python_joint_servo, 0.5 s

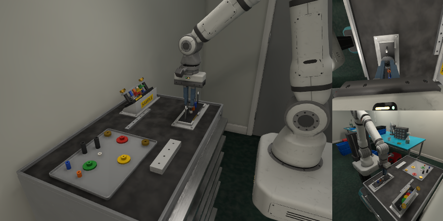R joints 7 7 124 0 49 -95, 450 -48 81, 0 0 -100, 100 -3 0, 14. Torso joints 517. Base. Camera 207 726 457, 36 -81 -46, -92 -40 -2
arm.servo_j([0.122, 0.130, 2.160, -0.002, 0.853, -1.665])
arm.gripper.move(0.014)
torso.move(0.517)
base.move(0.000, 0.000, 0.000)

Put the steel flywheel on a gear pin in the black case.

arm.servo_j([0.122, 0.150, 2.175, -0.002, 0.817, -1.665])
arm.gripper.move(0.000)
